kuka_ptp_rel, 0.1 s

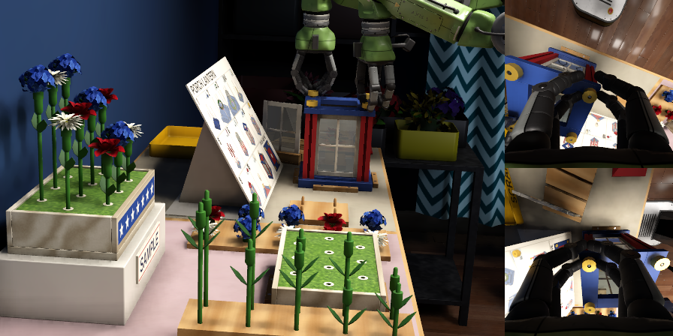R joints -14 36 31 35 129 131 -35, 637 -77 200, -1 -7 -100, -100 -1 1, 0, tips 19 -9 143, 18 4 142, -18 17 146, -18 -17 146. L joints -17 -4 66 48 120 151 64, 499 58 198, -6 -2 -100, -31 95 0, 14, tips 18 15 147, 18 -15 146, -18 -17 147, -18 21 148. Torso joints 842. Base. Camera 620 1903 537, 8 -96 -26, -100 -9 3

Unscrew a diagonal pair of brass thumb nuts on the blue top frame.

R: PTP_REL {A1 -0.08, A2 -0.06, A3 0.24, A4 -0.18, A5 -0.22, A6 0.16, A7 -0.84}
R: SET_thumb({thumb_x 0.0, thumb_y -1.7, thumb_z 0.8})
R: SET_index({index_x 0.0, index_y 3.9, index_z 1.6})
R: SET_middle({middle_x 0.0, middle_y 3.6, middle_z 1.5})
R: SET_ring({ring_x 0.0, ring_y -2.7, ring_z 0.9})
L: PTP_REL {A1 -0.12, A2 0.10, A3 -0.24, A4 0.05, A5 -0.09, A6 -0.29, A7 0.80}
L: GRIP(14.7)
L: SET_middle({middle_x 0.0, middle_y 1.2, middle_z 0.0})
L: SET_ring({ring_x 0.0, ring_y -1.4, ring_z -0.8})
